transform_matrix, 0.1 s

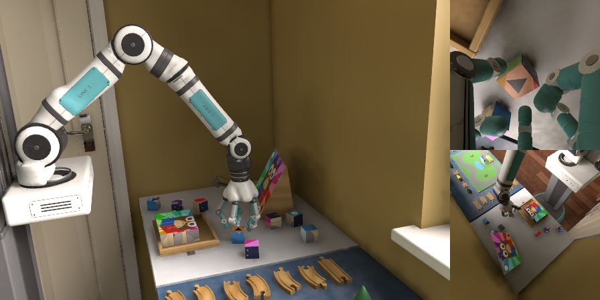R 594 -36 56, 0 0 -100, 94 -35 0, 51, tips 0 -47 146, 26 -8 108, 16 22 147, -16 22 147, -25 -8 108. Base. Camera 258 -1185 631, 24 93 -27, 96 -26 -6
matrix: 0.354 0.935 -0.001 0.594 0.935 -0.354 0.002 -0.036 0.001 -0.001 -1.000 0.056; gripper: 0.051; thumb: 0.000 -0.047 0.146; index: 0.026 -0.008 0.108; middle: 0.016 0.022 0.147; ring: -0.016 0.022 0.147; little: -0.025 -0.008 0.108
base: 0.000 0.000 0.000

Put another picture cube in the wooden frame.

matrix: 0.354 0.935 0.000 0.592 0.935 -0.354 0.001 -0.036 0.001 0.000 -1.000 0.043; middle: 0.016 0.023 0.147; ring: -0.016 0.023 0.147
